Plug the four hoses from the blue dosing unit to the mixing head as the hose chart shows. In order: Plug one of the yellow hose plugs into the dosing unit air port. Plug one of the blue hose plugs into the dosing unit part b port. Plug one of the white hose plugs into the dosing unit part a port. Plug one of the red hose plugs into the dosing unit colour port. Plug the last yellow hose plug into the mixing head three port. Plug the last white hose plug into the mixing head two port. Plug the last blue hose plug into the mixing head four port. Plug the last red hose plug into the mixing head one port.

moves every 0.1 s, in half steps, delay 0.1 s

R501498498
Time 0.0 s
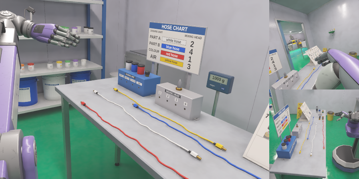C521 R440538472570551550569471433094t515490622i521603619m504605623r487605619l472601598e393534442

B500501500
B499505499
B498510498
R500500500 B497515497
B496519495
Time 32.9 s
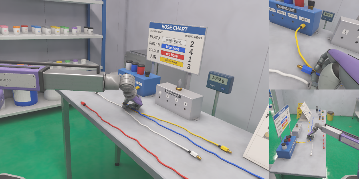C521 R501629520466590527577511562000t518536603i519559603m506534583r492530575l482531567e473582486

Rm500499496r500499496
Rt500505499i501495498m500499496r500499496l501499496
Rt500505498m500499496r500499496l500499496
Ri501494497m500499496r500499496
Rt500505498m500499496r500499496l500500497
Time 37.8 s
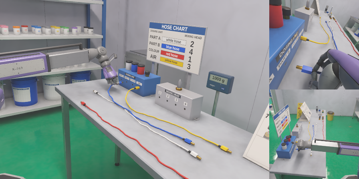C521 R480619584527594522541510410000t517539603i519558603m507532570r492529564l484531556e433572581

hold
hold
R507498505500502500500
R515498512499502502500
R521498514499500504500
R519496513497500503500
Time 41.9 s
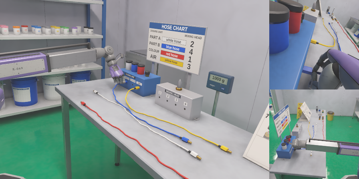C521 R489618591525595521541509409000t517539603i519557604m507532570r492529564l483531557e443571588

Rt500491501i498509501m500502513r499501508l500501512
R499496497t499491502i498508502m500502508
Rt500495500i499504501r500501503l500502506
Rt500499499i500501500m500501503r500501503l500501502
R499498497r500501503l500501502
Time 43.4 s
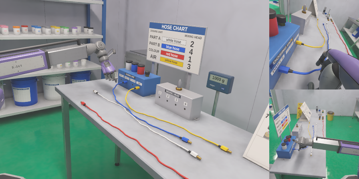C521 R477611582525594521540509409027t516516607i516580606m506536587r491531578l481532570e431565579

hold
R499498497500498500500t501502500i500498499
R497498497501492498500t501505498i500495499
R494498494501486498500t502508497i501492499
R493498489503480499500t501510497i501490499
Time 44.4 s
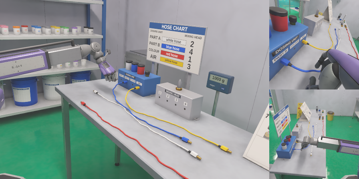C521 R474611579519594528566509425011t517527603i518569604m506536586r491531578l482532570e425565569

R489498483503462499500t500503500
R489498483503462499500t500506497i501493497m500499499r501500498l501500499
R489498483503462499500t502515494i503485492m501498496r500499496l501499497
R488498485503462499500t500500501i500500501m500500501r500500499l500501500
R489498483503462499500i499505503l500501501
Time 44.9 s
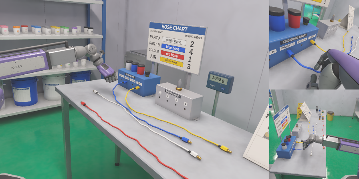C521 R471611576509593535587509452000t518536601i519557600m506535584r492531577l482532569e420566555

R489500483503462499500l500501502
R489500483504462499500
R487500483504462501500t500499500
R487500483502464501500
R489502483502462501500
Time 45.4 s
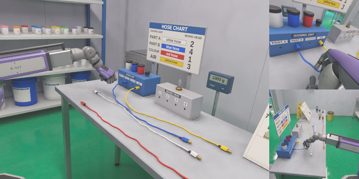C521 R468611572496593538598510485007t517530604i518565605m506536587r491531578l482532570e420567543

R489504483503462499500
R488504481502462501500
R485504482502462501500
R485504482504462501500
R486506480504462501500
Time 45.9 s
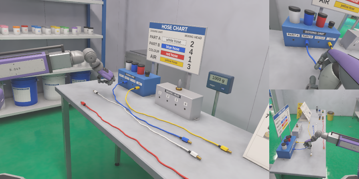C521 R464613568484592535598510520007t518530604i518565605m506536587r491531578l482532570e422568532

R484510480502462501500
R484512480502462501500
R482514479501462503500
R481516476501466503500
R481518476501470503500
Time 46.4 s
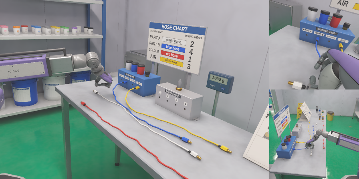C521 R459616563472591529585510551007t518530604i518565605m506536587r491531578l482532570e427571523

R482518479501476503500
R485518482502482501500
R491510488500490500500
hold
hold
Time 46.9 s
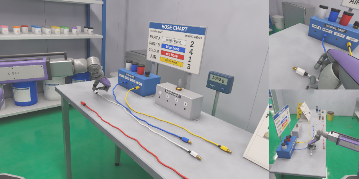C521 R456620559467591525576510565007t518530604i518565605m506536587r491531578l482532570e429575518

hold
hold
R498500499
hold
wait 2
R493514508500502500500
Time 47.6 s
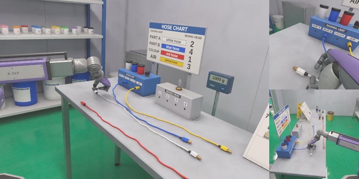C521 R456620559467591525576510565007t518530604i518565605m506536587r491531578l482532570e429575519

R486528516500506500500
R486532516
R490528509
R494522506
R495518502
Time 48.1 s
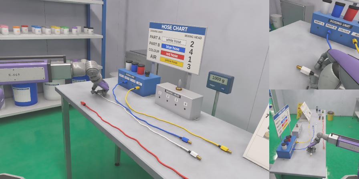C521 R453627562467591525577510563007t518530604i518565605m506536587r491531578l482532570e427580521

R497510501
hold
Ri499502501
Rt500502500i500500501
Rt500505500i500497501
hold
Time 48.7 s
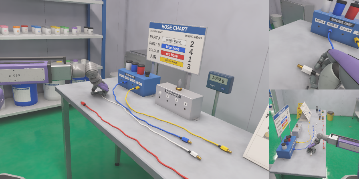C521 R453629563468591526577510563005t518530604i518564604m506536587r491531578l482532570e426582522

Rt500504500i500496501
Rt500503500i500496500
Ri501496500
Rt500502500i501496500
Rt500503500i501496500
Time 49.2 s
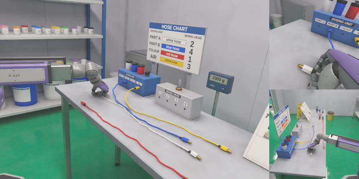C521 R453629563467591525577510563000t518536604i519558603m506536587r491531578l482532570e426582522

Rt500499499i500499500
Rt500502498i500498498m500499498r500499498l501500499
R499500497t501506496i501494496m501498496r500499496l501499496
Rt501506498i501495497l502499496
Rt500503499i500497499m500498496r500499496l502499496
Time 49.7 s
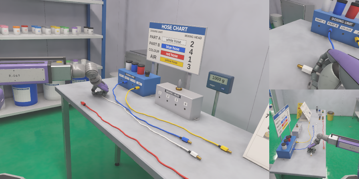C521 R453629563467591525577510563000t518537603i520556603m506535585r491531576l482532568e426582522

Rm500498496r500499496l501499496
Rm500498496r500499496
Rm500499496r500499496l500500498
hold
Rr500500497
R500494500500502500500m500501498
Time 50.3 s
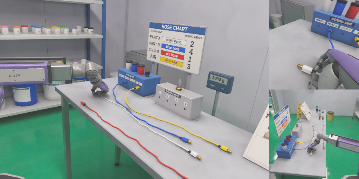C521 R453629563467591525577510563000t518537604i519556604m507533578r492529571l483531563e426582522

R500486500500504500500
R500474500500508500500
R500466500500510500500
R501462503500516500500
R502458507500522500500
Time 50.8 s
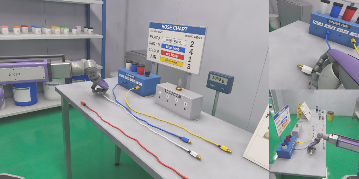C521 R453625563469591527580510559000t517537604i519556604m507534576r492529570l483531562e425579522

R502460511501526498500
R505464517499532497500t500503498i501495497r500500497l501500500
R506470519498536499500t500504498m500499498l501500499
R507476522498538499500t500505497i501494496m500499497r500499496l501500498
R507482522498538499500t501506497m500499496r500499496l501500497
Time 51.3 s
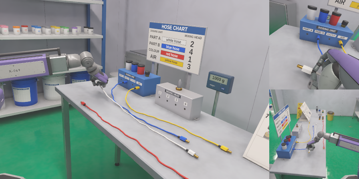C521 R455616567477592533593510536000t517537604i519556604m507533576r492529569l483531561e419571527

R507488523498536499500i501493496m500500496r500500496
R507490523498536499500r500500496l501500498
R509492522499538497500m500500497
R509494522499538497500t501507497
R509496524498538499500
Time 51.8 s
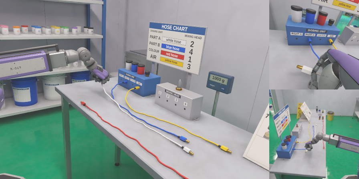C521 R458613573489592537599510503000t517538604i519556603m507533571r492529565l483531557e414568538

R509496524497538501500
R509496524498536499500
R509496524498536499500
R509496524498538499500
R509496524499538502500t501506497r499500498
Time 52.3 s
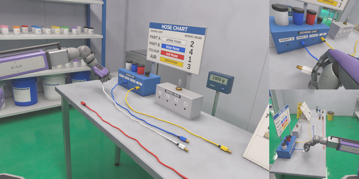C521 R460612580502593537595510470000t517538604i519556604m507533570r492529565l483531557e412567552

R508498526499538502500t501507496
R509498524497536501500
R510500525497536501500
R510502525497538501500
R512504525499538502500t501505498i501495497
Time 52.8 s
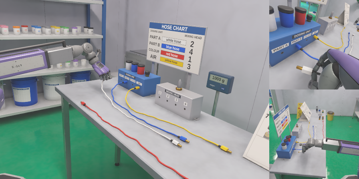C521 R463612587513593534579511440000t517538604i519556604m507533570r492528564l483531557e414567567

R514506526499536502500t501505497i501494496
R515510524499536502500t501506497
R516512522497534501500
R516514522497530501500t501503498i501496497m500500501r500501499l500500501
R515516518500522500500i501496498m500500503r500501500l500500503
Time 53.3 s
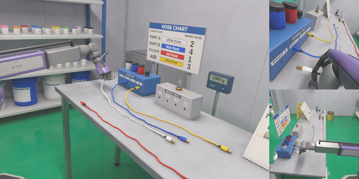C521 R467615593522594527555511417000t517538604i519556604m507533570r492528564l483531557e420568583

R512516513500516500500m500500505r500501502l501500504
R508512507500510500500
Rm500501503r499500502l501501503
hold
hold
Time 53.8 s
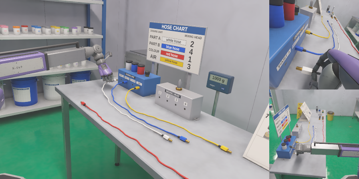C521 R471618597525594523544510411000t517538604i520556604m507533575r492529567l483531560e425571591

hold
R507498505499502502500
R516498510499506504500
R521496514499508504500
R519496513497506501500
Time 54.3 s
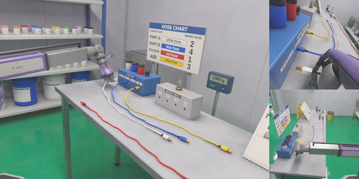C521 R473618598524595522541511410000t517538604i520556604m507534575r492529568l483531561e427571592

R516496510
R511498506
R508498503
R507498505
R507496505
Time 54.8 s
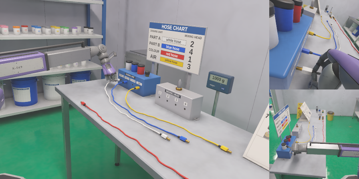C521 R476618601524595520540510409000t517538604i520556604m507534575r492529568l483531561e432571596

R507496505
R506496502
R506498502
R506498502t502504498i501495497r500500499l501500501
Rm500499499r500500498l501500500
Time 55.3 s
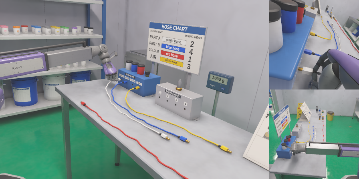C521 R478618602524595520540510409000t516538604i520556604m507534575r492529568l483531561e433571598

R502498501t502505497i501494496m500499498r500500496l501500499
Ri501493496m500499496l501500498
Rt503506497r500500496l501500498
R504498501i501493496m500500497r500500496l501500498
R509498505m500500498
R512498508
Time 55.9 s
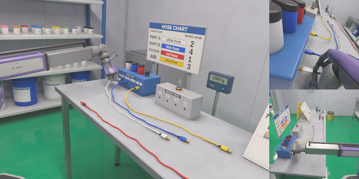C521 R478618602524595521540510409000t516538603i520556604m507533571r492529565l483531557e434571598

R514500509
R514498509
R516500510
R519500513
R521500514
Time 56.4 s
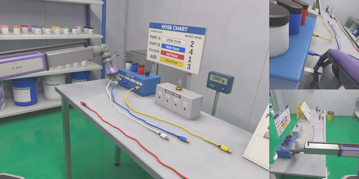C521 R480618604524595521540510409000t513539603i519556604m507533570r492529564l483531557e436571600

R517500512
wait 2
R514500509
R509500505499500502500
R499500497
R492500493
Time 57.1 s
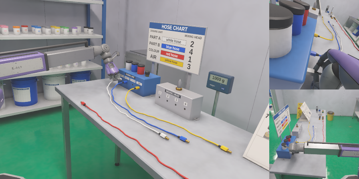C521 R481618604525595521539510408000t512539603i519556604m507533570r492529564l483531557e437571601

R490500492
R492498493
hold
hold
hold
Ri501495497m500500501r499500500l500500501
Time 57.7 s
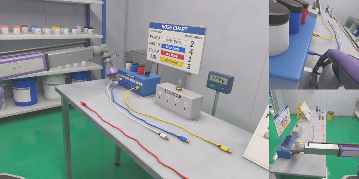C521 R480618603524595520539510409000t517538604i520555603m507532570r492529564l483531557e435571599

Rt501500499i499501499m500501507r499500503l501500506
Rt501494500i499508501m499502512r499501511l500501511
Rt500492500i498511502m499502510r500501508l500501508
Rt500492500i499510502
Rt500496500i499505501m500501503r500501503l500501502
Rm500501503l500501502
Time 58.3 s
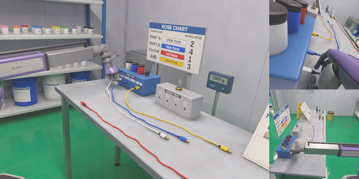C521 R479618603524595520539510409006t517530604i518566605m506534582r492530573l482531565e435571599

Rm500501503r500501503l500501502
R498488495m500501503r500501503l500501504
R496470494m500501503
R492452487500496500500
R483442475500490500500
R480448459500480500500
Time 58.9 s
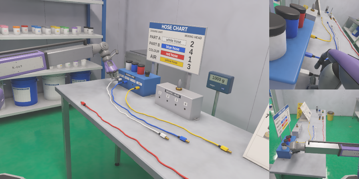C521 R478613602523595520540510409007t517529604i518566605m506536586r492532578l482533570e434566598

R480468448503470499500
R482486443503464499500
R480496442501462498500
R482500441501462498500
R482500443503462499500
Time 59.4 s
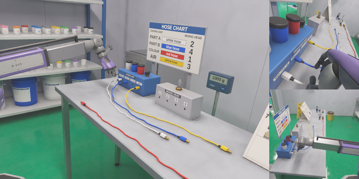C521 R473606590518595527563510423007t517529604i518566605m506536587r492532578l482533570e426561579

R484500443503464499500
R484500443503462499500
R484500442503462499500
R482498441503462499500
R482498441503462499500
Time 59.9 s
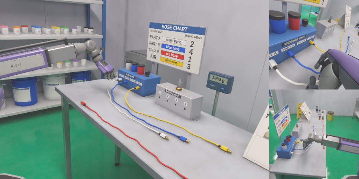C521 R469607576508594533585510449007t517529604i518566605m506536587r492532578l482533570e419562556

R484500442503462499500
R484502443503462499500
R484500443502462501500
R484500442502462501500
R484500443502462501500
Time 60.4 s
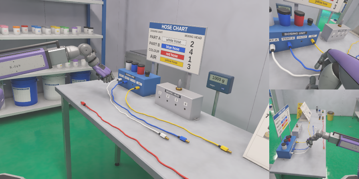C521 R464607561497593535598510481007t517529604i518566605m506536587r492532578l482533570e416563534

R484502443502462501500
R484502443502462501500
R484502442502462501500
R484500443502462501500
R484500443502462501500
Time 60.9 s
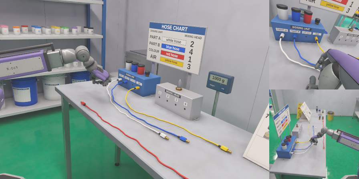C521 R460608547485593534598510515007t517529604i518566605m506536587r492532578l482533570e417564515

R484500443502462501500
R484504443502462501500
R482506441501462503500
R482512436501460503500
R481520432501462503500
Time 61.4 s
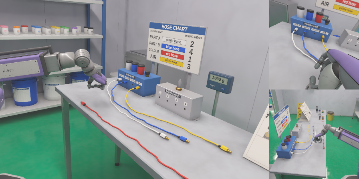C521 R455609532474592528587510548007t517529604i518566605m506536587r492532578l482533570e421565498

R480528430501464503500
R479536431501468503500
R481538440501476503500
R485536452499484502500
R492526470
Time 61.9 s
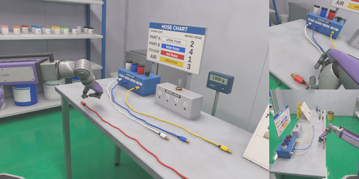C521 R449617515465591521569510571007t517529604i518566605m506536587r492532578l482533570e425572483

R496512486
hold
hold
R500498500500498500500
hold
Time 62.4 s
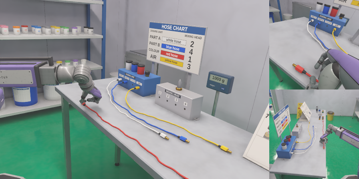C521 R448620511464591519567510574007t517529604i518566605m506536587r492532578l482533570e425575480

R498500499500500500500
R497500501
R490508509500502500500
R483518517
R483524519500502500500
